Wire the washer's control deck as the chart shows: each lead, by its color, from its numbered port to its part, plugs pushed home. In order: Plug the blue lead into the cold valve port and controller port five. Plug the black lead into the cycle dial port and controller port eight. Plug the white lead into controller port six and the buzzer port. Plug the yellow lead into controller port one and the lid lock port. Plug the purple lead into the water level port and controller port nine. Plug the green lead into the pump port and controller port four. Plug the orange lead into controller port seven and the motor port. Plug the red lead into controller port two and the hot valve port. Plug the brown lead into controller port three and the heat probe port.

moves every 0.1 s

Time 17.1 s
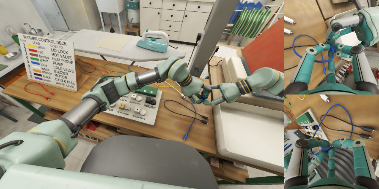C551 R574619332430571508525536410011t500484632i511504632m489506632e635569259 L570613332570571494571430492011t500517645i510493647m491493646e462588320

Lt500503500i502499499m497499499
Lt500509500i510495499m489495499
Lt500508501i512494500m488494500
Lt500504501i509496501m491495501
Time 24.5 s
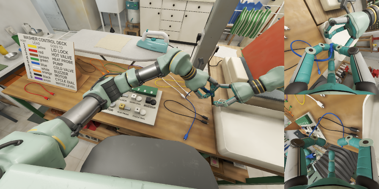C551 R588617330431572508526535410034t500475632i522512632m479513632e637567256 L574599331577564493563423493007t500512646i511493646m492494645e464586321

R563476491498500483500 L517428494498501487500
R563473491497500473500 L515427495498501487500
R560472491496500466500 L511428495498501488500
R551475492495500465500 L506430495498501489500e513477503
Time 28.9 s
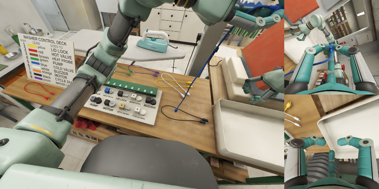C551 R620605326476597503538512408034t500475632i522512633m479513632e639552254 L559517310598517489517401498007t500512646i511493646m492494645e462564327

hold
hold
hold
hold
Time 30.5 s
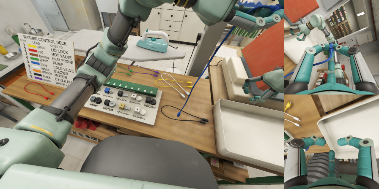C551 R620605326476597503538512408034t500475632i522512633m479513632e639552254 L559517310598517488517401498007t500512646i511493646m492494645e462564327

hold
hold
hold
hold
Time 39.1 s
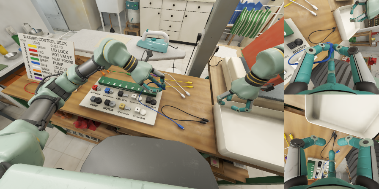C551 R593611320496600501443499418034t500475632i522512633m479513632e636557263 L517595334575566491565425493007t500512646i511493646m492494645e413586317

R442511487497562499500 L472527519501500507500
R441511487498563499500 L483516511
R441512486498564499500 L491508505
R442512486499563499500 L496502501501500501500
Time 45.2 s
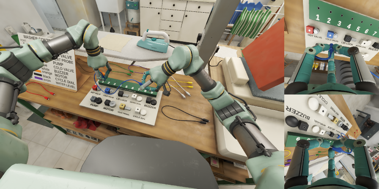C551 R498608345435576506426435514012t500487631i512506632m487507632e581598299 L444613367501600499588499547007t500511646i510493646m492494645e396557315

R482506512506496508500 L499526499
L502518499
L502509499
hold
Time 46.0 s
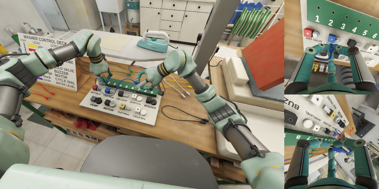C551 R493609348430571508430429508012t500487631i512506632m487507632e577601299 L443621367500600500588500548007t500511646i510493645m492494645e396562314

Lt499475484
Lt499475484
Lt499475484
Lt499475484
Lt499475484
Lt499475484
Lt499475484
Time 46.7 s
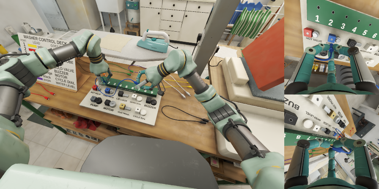C551 R493609348430571508430429508012t500487632i512506632m487507632e577601299 L443621367500600500588500548007t500511646i510493645m492494645e396562314

Lt499475484
R502498499 L501498499t499475484
Lt499475484
L502498499t499475484
Lt499475484i469522470
Lt499475484
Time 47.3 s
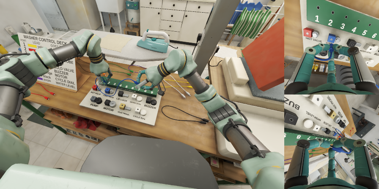C551 R493609348430571508430429508012t500487632i512506632m487507632e578601299 L444621367500600500588500548007t500511646i510493645m492494645e396562314

Lt499475484
Lt499475484
L501500498t499475484
L501502498t499475484
L501508498t499475484
L501513499500500501500t498475484
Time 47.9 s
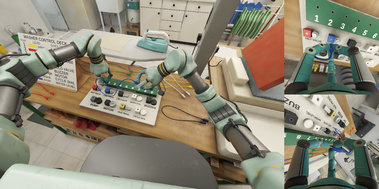C551 R493609348430571508430429508012t500487632i512506632m487507632e578601299 L444622367500600500588500548007t500511646i510493645m492494645e396563314

Ri492498495m508496495 L501517499t498475484
L501517499t498475484
L501516499t498475484
L501514499t498475484
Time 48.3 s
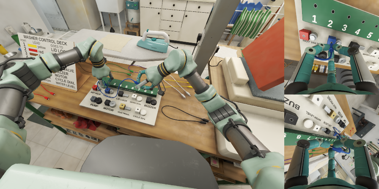C551 R493609348430571508430429509012t500487632i512507632m487507632e578601299 L444628367499600500588501548007t500511646i510493645m492494645e397566314

L501512499t498475484
L501511498t498475484
L501510499t498475484
R501499499 L501510499t498475484i469521471
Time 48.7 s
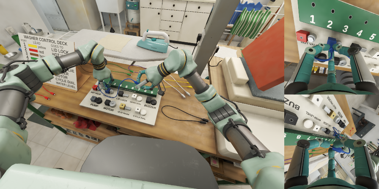C551 R493609349430571508430429508012t500487632i512507632m487507632e577601299 L444631368500600500588500548007t500511646i510493645m492494645e398568315

L500510499t498475484
Lt498475484
L500506499t498475484
Lt498475484
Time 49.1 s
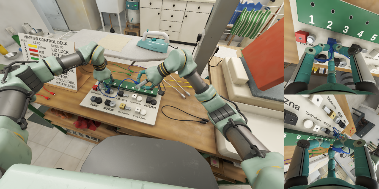C551 R493609349430571508430429508012t500487632i512507632m487507632e577601300 L444632368500600500588500548007t500511646i510493645m492494645e398568315

Lt498475484
Lt498475484
Lt499481489i476517480m519511488
Lt500493497i491507495m507504497
L500504499t500501500i501500500m499500500
L500503499t500502500i501499500m498499500
L500502499t500503500i502499500m498499500
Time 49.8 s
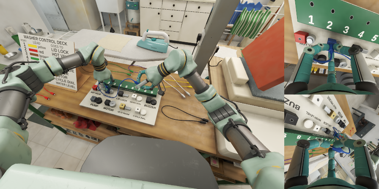C551 R493609349430571508430429509012t500487632i512507632m487507632e578601299 L444633368499600500588501548012t500514646i512491646m489492646e398569314

Lt500504500i503499500m497498500
L501496498t500507500i506498500m493497500
L501494498i505498501m493497500
L501491498i503499501
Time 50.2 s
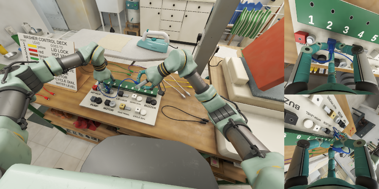C551 R493609348430571508430429508012t500487632i512507632m487507632e578601299 L444633367499600500588500548024t500520646i517489646m483489646e398569314

L500483499m498499501
L501473499500501500500t500504501i504498501m496498501
L503458498500502498500
L507448495500504496500i503499500
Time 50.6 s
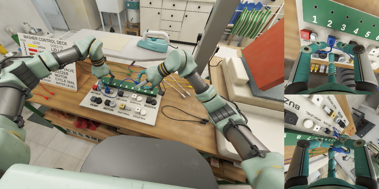C551 R493609348430571508430429509012t500487632i512507632m487507632e578601299 L444624367501600500588499547032t500524647i520488647m479487647e397564314

L517442489499509488500m499500500
L529443483499516480500
L544447475501524469500e488506491
L554453470503529461500e488520489
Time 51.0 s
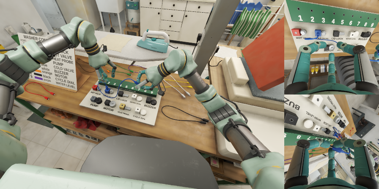C551 R493609348430571508430429508012t500487632i512507632m487507632e578601299 L455605362525597498593477529033t500524647i521488647m478488647e393558313

Rt500502499m509498495 L558458467507530457500
L556463469509528458500
L546470474509521465500
L534478481508515474500
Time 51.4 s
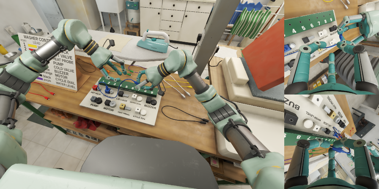C551 R493610348430571508430429508012t500487632i512507632m487507632e578601299 L474593352563577493577437498033t500524647i521488647m478488647e390568309

L520487488505508484500
L510493494
hold
hold
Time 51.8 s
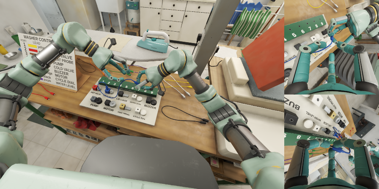C551 R493610348430571508430429509012t500487632i512507632m487507632e578601299 L477591350570571492570429492033t500524647i521488647m478488647e390572307

Rm508497495
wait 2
L508497497501499501500
L515496496501499503500
L527496494502498504500
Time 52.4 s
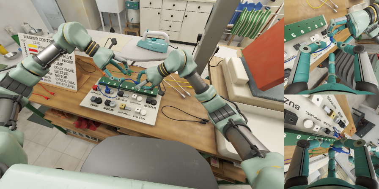C551 R493610348430571508430429508012t500487632i512507632m487507632e578601299 L479590350570571493571430492033t500524647i521488647m478488647e390572308

L533500493503498505500
L532507493503498504500
L524514495
Ri491498495 L510520497501499502500
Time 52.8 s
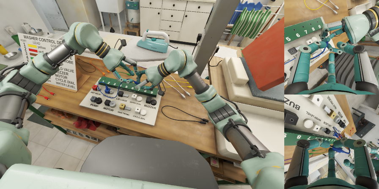C551 R493610348430571508430429508012t500487632i512507632m487507632e577601299 L488592349566575496574434491033t500524647i521488647m478488647e396573312

L499523499t500499500m501501500
L495521500t500495498i495503498m506503498
L497519499t500496500i497502500m503502500
L503514499t500495500i497502500m504502500
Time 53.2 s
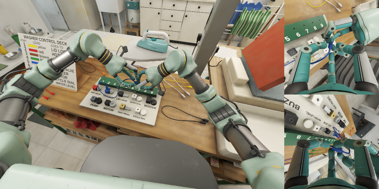C551 R493610348430571508430429508012t500487632i512507632m487507632e578601299 L488600349566575497575434492026t500521646i518489646m482490646e396576311

Rm509497495 L507510498i497501501m503502501
L507505499t500495500i496502500m504502500
Lt500495500i496502500m505503500
L502500499t500495500i496502500m505503500
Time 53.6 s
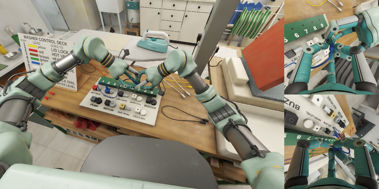C551 R493610348430571508430429508012t500487632i512507632m487507632e577601299 L490603349566575496575434492017t500515647i515491646m486492647e396578311

Lt500495500i496502500m505503500
Ri492498495 Lt500501500i496502500m505504499
Li498501500m505504499
Lt500497499i498501499m502503499
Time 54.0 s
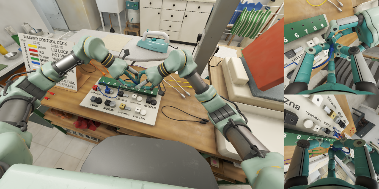C551 R493610348430571508430429509012t500487632i512506632m487507632e578601299 L490603349566575497575434492012t500515647i512493647m490493647e397578311

Lt500486494i487508492m513509492
Lt500477487i476515482m524515481
Lt500476485i473516479m527517478
Lt500481489i478514484m521514484
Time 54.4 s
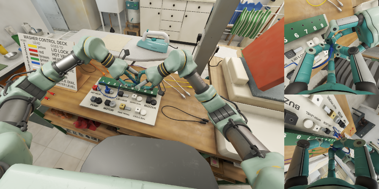C551 R493610348430571508430429508012t500487632i512506632m487507632e578601299 L490603349566575496575434492007t500512646i511493646m492494646e397578311

Li479514485
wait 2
Rt500501500i496499498m505499498
Rt500499500i499500500m501500500
Rt500498500i501501500m499501500
Rt500497500i502501500m498501500
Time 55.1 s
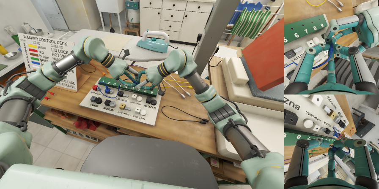C551 R493609348430571508430429508015t500485632i513507632m485508633e578601299 L490603349566575496575434492007t500512646i511493646m492494646e397578311

Rt500496499i503502499m497502499
Rt500492500i507505500m493504500
Rt500492501i507505501m493505500
Rm496503500 Li479515485m520514485
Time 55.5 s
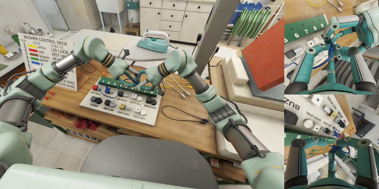C551 R493610348430571508430429508031t500477632i520511632m479512632e578601299 L490603349566575497575434492007t500512646i511493646m492494646e397578311

hold
Rt500499500
hold
Ri501500500
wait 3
Li479516484
R503499499
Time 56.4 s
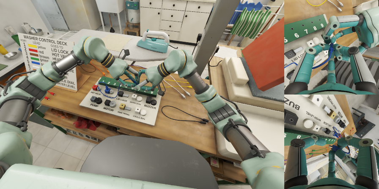C551 R493610348430571508430429508034t500475632i522512633m479512632e578601299 L490603349566575497575434492007t500512646i511493646m492494646e397578311

R507498498
R516497497
R527495495 L501499500
R540492493501500499500 L498499506500500505500
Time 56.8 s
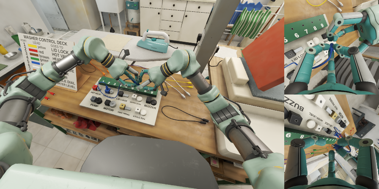C551 R497609348430571508430429509034t500475632i522512633m479512632e581601298 L490603349566575497575434492007t500512646i511493646m492494646e397578311

R552489491501499498500 L494501516501500512500
R562490488501498495500 L488502531502500522500
R568494483502496490500 L483504546502501532500
R571501478503494484500 L478506557503501538500t501480489i478517483m521515484
